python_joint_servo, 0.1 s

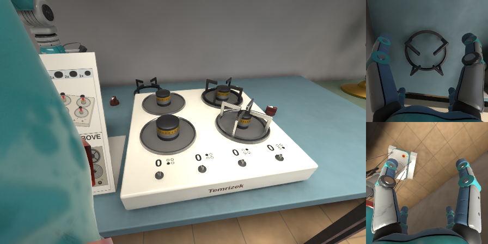R joints 91 103 -77 134 -70 86 -11, 304 -368 347, 1 1 -100, -49 -87 -1, 126, tips 0 -73 123, 72 0 123, 0 72 123, -72 0 123. L joints -6 105 -59 70 -37 43 -118, 139 773 95, -1 -1 -100, 44 -90 0, 126, tips 0 80 119, 80 0 118, 0 -80 119, -80 0 119. Torso joints 533. Base. Head 52 38. Camera 129 68 340, 49 62 -61, 78 -62 0
right.servo_j([1.582, 1.801, -1.343, 2.335, -1.216, 1.500, -0.195])
right.gripper.move(0.126)
right.move_thumb(0.000, -0.073, 0.123)
right.move_index(0.072, 0.000, 0.123)
right.move_middle(0.000, 0.072, 0.123)
right.move_ring(-0.072, 0.000, 0.123)
left.servo_j([-0.100, 1.826, -1.030, 1.215, -0.645, 0.756, -2.063])
left.gripper.move(0.126)
left.move_thumb(0.000, 0.080, 0.119)
left.move_index(0.080, 0.000, 0.118)
left.move_middle(0.000, -0.080, 0.119)
left.move_ring(-0.080, 0.000, 0.119)
torso.move(0.533)
base.move(0.000, 0.000, 0.000)
head.move(0.902, 0.659)

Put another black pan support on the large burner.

left.servo_j([-0.100, 1.817, -1.031, 1.210, -0.649, 0.748, -2.059])
left.move_middle(0.000, -0.080, 0.118)
head.move(0.900, 0.658)
